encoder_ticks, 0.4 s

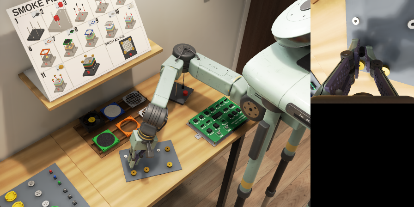R joints -4 92 -85 124 -102 83 -31, 417 443 34, 12 31 -94, -33 -88 -33, 9. Torso joints 609. Base. Camera -254 884 1164, 54 -44 -71, -62 -78 1
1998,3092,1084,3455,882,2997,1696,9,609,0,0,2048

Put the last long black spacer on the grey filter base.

2067,3125,1168,3535,923,3011,1712,6,609,0,0,2048
